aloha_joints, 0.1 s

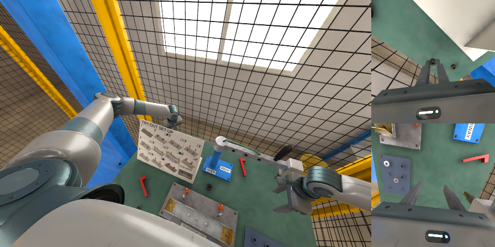R joints 78 61 -112 131 64 -70 -14, 407 -304 1012, 0 1 -100, 100 -1 0, 72. L joints 68 43 -102 81 64 -62 -82, 655 363 905, 14 14 -98, -74 67 -1, 20. Torso joints 939. Base. Camera 130 31 1668, 63 26 -73, 39 -92 0
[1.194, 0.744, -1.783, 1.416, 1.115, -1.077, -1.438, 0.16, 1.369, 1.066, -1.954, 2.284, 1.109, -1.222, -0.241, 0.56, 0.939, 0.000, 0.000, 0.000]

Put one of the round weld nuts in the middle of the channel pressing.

[1.294, 0.798, -1.750, 1.523, 1.197, -1.210, -1.310, 0.00, 1.369, 1.066, -1.954, 2.284, 1.108, -1.222, -0.241, 0.56, 0.939, 0.000, 0.000, 0.000]
